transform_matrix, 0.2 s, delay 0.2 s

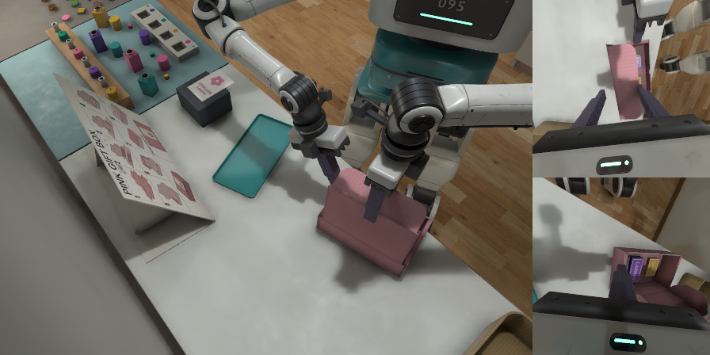R 398 -116 76, 10 43 -90, 20 88 44, 0. L 494 -11 218, 0 0 -100, -97 23 0, 74. Base. Camera 932 -30 910, -49 -25 -84, -39 92 -5
right matrix: -0.975 0.200 0.102 0.398 0.224 0.876 0.427 -0.116 -0.004 0.439 -0.899 0.076; gripper: 0.000
left matrix: -0.229 -0.973 0.003 0.494 -0.973 0.229 -0.004 -0.011 0.003 -0.004 -1.000 0.218; gripper: 0.074
base: 0.000 0.000 0.000

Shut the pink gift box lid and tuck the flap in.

right matrix: -0.974 0.206 0.097 0.397 0.228 0.883 0.411 -0.118 -0.001 0.422 -0.907 0.066
left matrix: -0.229 -0.973 -0.008 0.488 -0.973 0.229 -0.001 -0.010 0.003 0.008 -1.000 0.186
